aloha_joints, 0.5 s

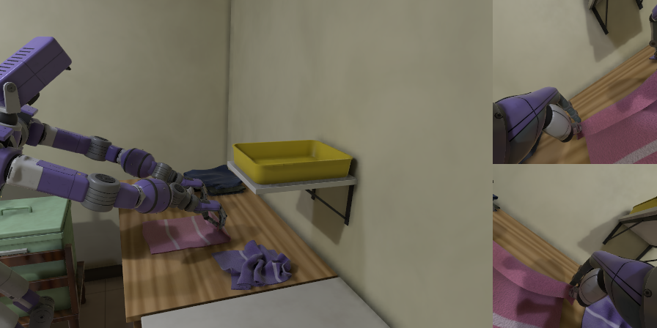R joints 95 14 -90 49 18 -37 75, 756 -76 82, 36 0 -93, 93 1 36, 0, tips 16 45 122, 21 60 126, 4 55 124, -13 51 121. L joints 91 25 -83 57 18 -35 69, 748 155 79, 35 0 -94, -94 -1 -35, 0, tips 18 -45 122, 22 -61 127, 3 -53 124, -13 -50 122. Torso joints 426. Base. Camera 403 -1296 731, 34 89 -30, 94 -34 4
[1.596, 0.431, -1.444, 0.997, 0.317, -0.615, 1.200, 0.00, 0.018, -0.045, 0.122, 0.022, -0.061, 0.127, 0.003, -0.053, 0.124, -0.013, -0.050, 0.122, 1.664, 0.236, -1.577, 0.859, 0.320, -0.638, 1.313, 0.00, 0.016, 0.045, 0.122, 0.021, 0.060, 0.126, 0.004, 0.055, 0.124, -0.013, 0.051, 0.121, 0.426, 0.000, 0.000, 0.000]

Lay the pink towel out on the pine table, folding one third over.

[1.605, 0.443, -1.487, 1.018, 0.610, -0.709, 1.010, 0.00, 0.022, -0.080, 0.099, 0.019, -0.030, 0.111, 0.005, -0.042, 0.119, -0.013, -0.050, 0.122, 1.657, 0.249, -1.586, 0.883, 0.617, -0.717, 1.095, 0.00, 0.021, 0.080, 0.100, 0.020, 0.031, 0.112, 0.005, 0.044, 0.119, -0.013, 0.050, 0.121, 0.426, 0.000, 0.000, 0.000]
